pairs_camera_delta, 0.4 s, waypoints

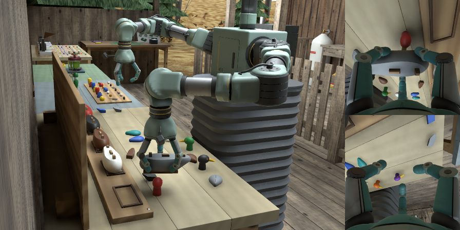R -223 -157 1660, -4 96 28, 48 -23 85, 60, tips 0 -47 146, 29 17 135, -29 17 136. L -35 142 1030, -1 94 34, -85 17 -50, 64, tips 0 39 146, 32 -19 146, -38 -22 146. Base. Camera 507, 4 -96 -28

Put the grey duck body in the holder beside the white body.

R: position x=+0 y=+0 z=+0 grip=-20 thumb thumb_x=+0 thumb_y=+18 thumb_z=-12 index index_x=-5 index_y=-3 index_z=-4 middle middle_x=+6 middle_y=-3 middle_z=-4 | L: position x=-32 y=+3 z=-32 rotation rx=+4.0 ry=-44.5 rz=-13.2 grip=-15 thumb thumb_x=+0 thumb_y=-5 thumb_z=-1 index index_x=-4 index_y=+0 index_z=-1 middle middle_x=+9 middle_y=+6 middle_z=-2 | base forward=+0 left=+0 turn_left=+0.0
